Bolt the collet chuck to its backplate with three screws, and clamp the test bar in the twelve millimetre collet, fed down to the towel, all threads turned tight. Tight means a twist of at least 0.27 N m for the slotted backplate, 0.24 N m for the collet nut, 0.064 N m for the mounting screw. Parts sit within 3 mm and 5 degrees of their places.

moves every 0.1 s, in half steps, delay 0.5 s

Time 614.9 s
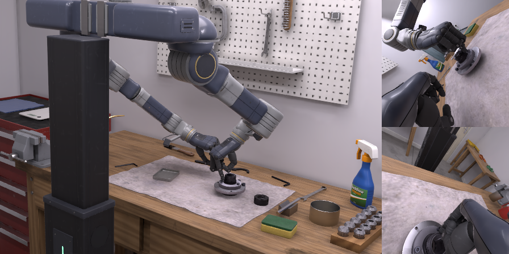C514 R534655660501600500403501478000t521544580i518544623m506543574r490540566l478539560e556586599 L531657699552586499433541562008t517469606i518436607m507456574r490460566l479461559e434576696

R494516491497614499500
R495516493498608501500
R494516496500602500500i499507502
R494516496498598501500i499507502
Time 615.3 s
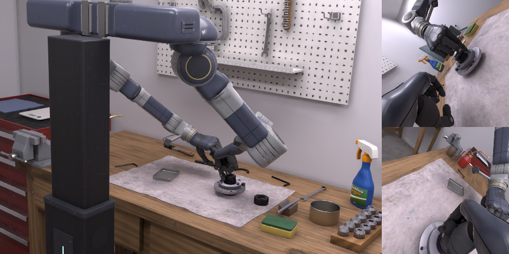C514 R535655659500600500421500561000t521544580i518545624m506543574r490540566l478539560e555599573 L531657699551586499433541562008t517469606i518436607m507456574r490460566l479461559e434576697

R494516496496598502500
R495514498496600500500
R497514499497604499500e382500554
R497516497497608499500e364484579
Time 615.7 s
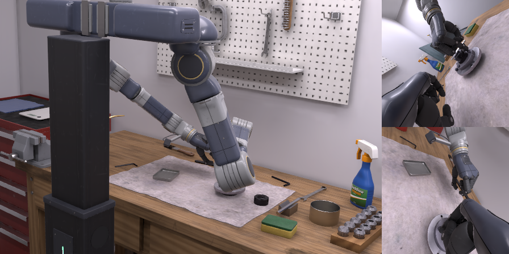C514 R535655659499600500493500600000t521544580i518545624m506543574r490540566l478539560e533612557 L531657699551586499433541562008t517469606i518436607m507456574r490460566l479461559e434576696

R495516498498614501500e359462605
R493516499498616501500e386444622
R496516500498616501500i499509503e425436630
R498506501497590499500e464446603
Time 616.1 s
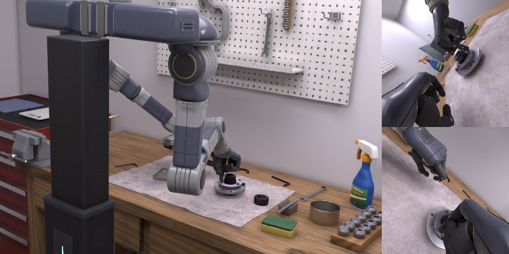C514 R534655659499600501563500578000t521544580i518545624m506543574r490540566l478539560e502619561 L531657699551586499433541562008t517469606i518436607m507456574r490460566l479461559e434576696

R498490501497544499500i498509503
R500486496500486500500i498508502
R503492492501428502500
R502498488501396502500i500498499e554560388
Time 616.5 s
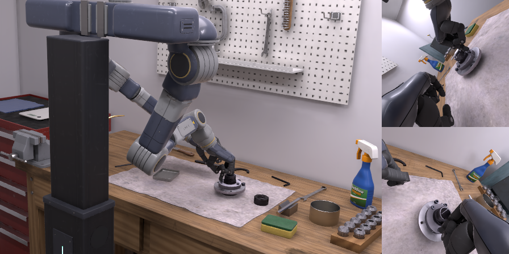C514 R534655659499600501600501504000t521544580i518545624m506543574r490540566l478539560e475611582 L531657699551586499433541562008t517469606i518436607m507456574r490460566l479461559e434576696

R503496490502386499500i501496499e593562383
R505496496502388499500i501497499e618546396
R504498498501396502500e607526424
R504500498501402502500e584512451
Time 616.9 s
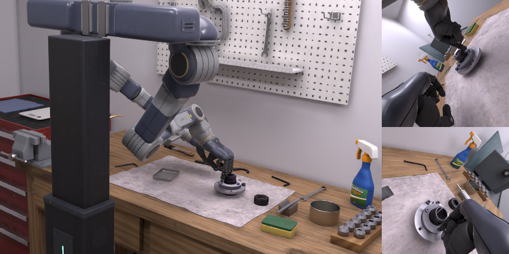C514 R533653659499600500599501489000t521544580i516553626m506543574r490540566l478539560e469605593 L531657700551586499433541562008t517469606i518436607m507456574r490460566l479461559e434576696

R504500498501404502500e599504462
R502498499503404501500i500499500e639494465
R503498497501402502500
R504502494499402503500i499500500
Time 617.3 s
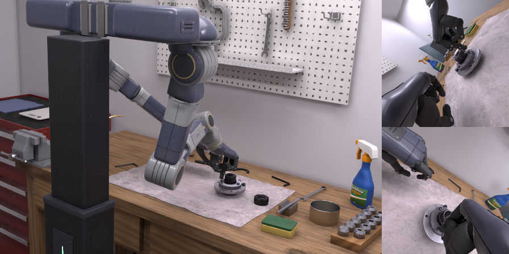C514 R534653658500600499574500567000t521544580i518548625m506543574r490540566l478539560e488617569 L531657699551586499433541562008t517469606i518436607m507456574r490460566l479461559e433575697

R506502498500398504500
R504502500500392504500
R503500503501388502500
R502498504501386502500
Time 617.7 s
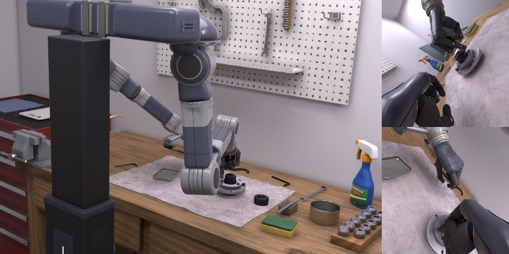C514 R534653659501600499509501600000t521544580i518548625m506543574r490540566l478539560e511618560 L531657699551586499433541562008t517469606i518436607m507456574r490460566l479461559e434576697

R499498503499386503500
R497498503499386503500
R495498504501384502500
R495498504500384500500e487438626
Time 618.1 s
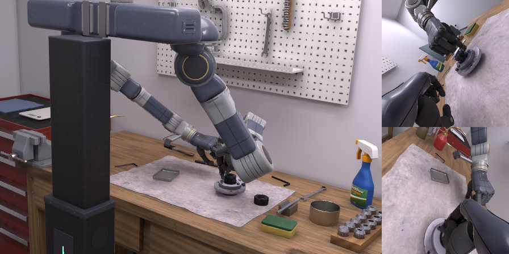C514 R536653659501600499434501575000t521544580i517548625m506543574r490540566l478539560e545607563 L532657699551586499433541562008t517469606i518436607m507456574r490460566l479461559e433576697

R493500503500386500500
R492500501500386500500
R491498499500408500500
R496498500500454500500
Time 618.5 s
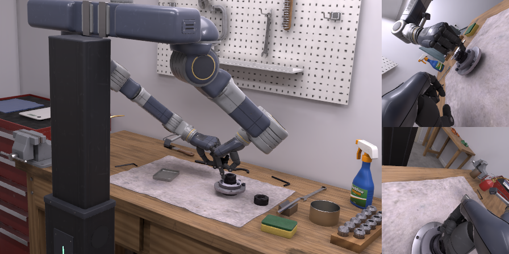C514 R536653660501600499400500498000t521544580i517548625m506543574r490540566l478539560e557593586 L532657699551586499433541562008t517469606i518436607m507456574r490460566l479461559e433575697

hold
R502500495
R500500496500500500500
hold
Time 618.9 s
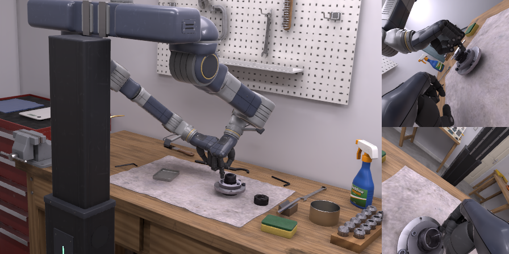C514 R534653661500600500442500419000t521544580i517548625m506543574r490540566l478539560e549581613 L531657699551586499433541562008t517469606i518436607m507456574r490460566l479461559e433575697

hold
R499498498
hold
Re492508501
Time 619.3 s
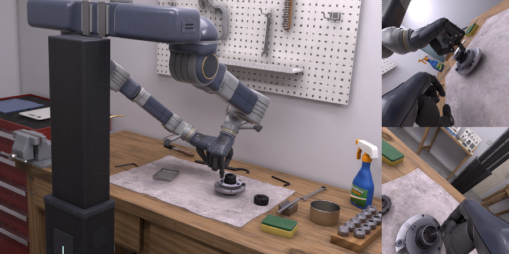C514 R534653661500600500446500416000t521544580i517548625m506543574r490540566l478539560e549580614 L531657699551586499433541562008t517469606i518436607m507456574r490460566l479461559e433575697

R498500496
R498506496
R499510498
R497512497
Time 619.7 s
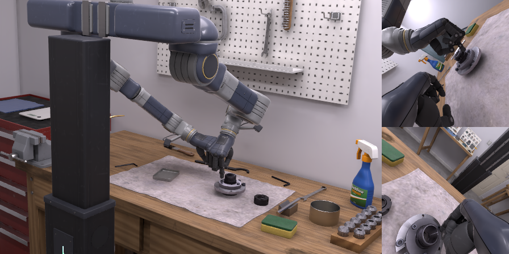C514 R534653661500600500446500416000t521544580i517548625m506543574r490540566l478539560e549580614 L531657699551586499433541562008t517469606i518436607m507456574r490460566l479461559e433575697

R498510496
R500512494i500501500
R503516492502508499500
R507516491502548499500i500502501
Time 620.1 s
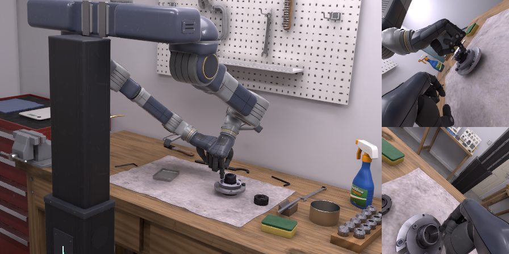C514 R534654661500600500446500416000t521544580i517548625m506543574r490540566l478539560e548582614 L531657699551586499433541562008t517469606i518436607m507456574r490460566l479461559e433575697

R509514490499594498500i499505502
R511516489500614500500e532546409
R509516490500616500500i499505502e517558394
R506516489500616500500
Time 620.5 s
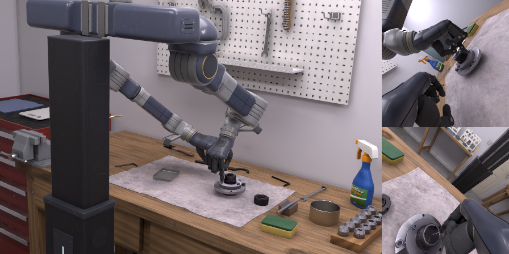C514 R533655661500600500446500416000t521544580i518545623m506543574r490540566l478539560e547582614 L531657699551586499433541562008t517469606i518436607m507456574r490460566l479461559e433575697

R504516490500618500500i499506502
R504516490497618499500i499507502
R502516488498616501500i499507502
R498516490498616501500i499507502
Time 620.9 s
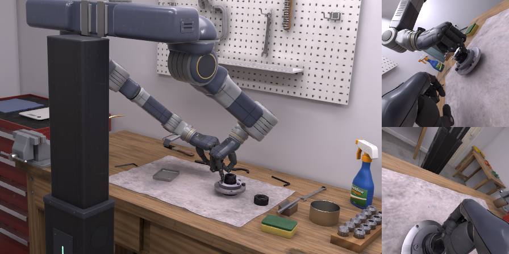C514 R534655660501600500405501469000t521544580i518545623m506543574r490540566l478539560e553589601 L531657699552586499433541562008t517469606i518436607m507456574r490460566l479461559e434576696

R496516491498616501500i499508503
R497516493498614501500i498509503
R495516493497612499500
R496516495497602499500i499507502
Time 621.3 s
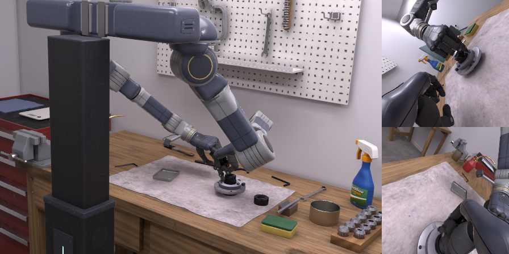C514 R535655660500600500415500553000t521544580i518546624m506543574r490540566l478539560e548603576 L531657699551586499433541562008t517469606i518436607m507456574r490460566l479461559e434576697

R497516497498590501500i499505502
R497516497498582501500i499506502
R494516496498576501500
R494516496496570502500
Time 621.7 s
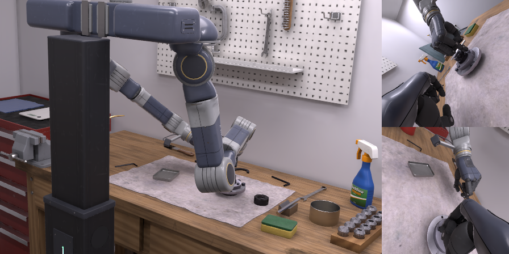C514 R535655659499600501486499599000t521544580i517547624m506543574r490540566l478539560e521617562 L531657699551586499433541562008t517469606i518436607m507456574r490460566l479461559e434576696

R496516495496570502500
R497516497498574501500i499507502
R497516499498582501500
R497516499499588503500i499508502
